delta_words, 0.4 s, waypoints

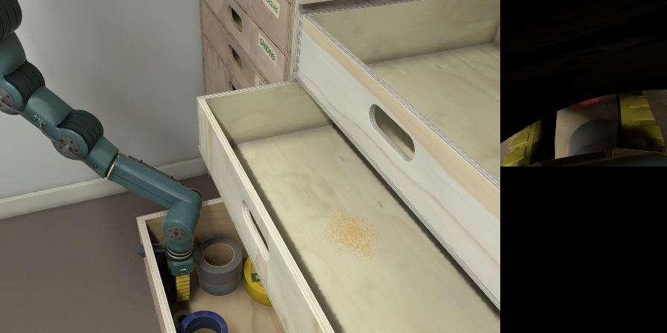R -170 1034 790, -11 99 4, -34 -8 94, 70. Base. Camera 1066, 1 63 77, 100 -1 0

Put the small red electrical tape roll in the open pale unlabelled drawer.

R down 23 tipaway 0 close 1 B500500500
